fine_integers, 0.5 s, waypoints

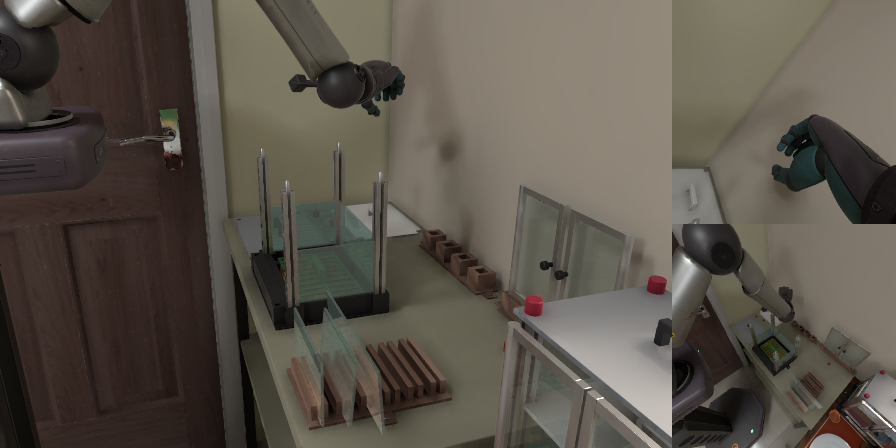R 665 145 326, 47 54 -70, 44 54 72, 21, tips 15 29 124, 21 64 126, 4 65 125, -12 66 122, -27 68 109. Base. Camera 245 -941 506, 27 90 -35, 96 -29 -1
66537,14527,32620,9046,25078,10500,2091,1483,2868,12429,2104,6444,12584,363,6473,12529,-1249,6587,12199,-2748,6758,10923,0,0,0

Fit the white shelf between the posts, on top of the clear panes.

71943,26702,31475,15915,22921,5632,2104,1504,2821,12434,2106,6439,12585,361,6475,12530,-1247,6591,12196,-2704,6780,10918,0,-9,0
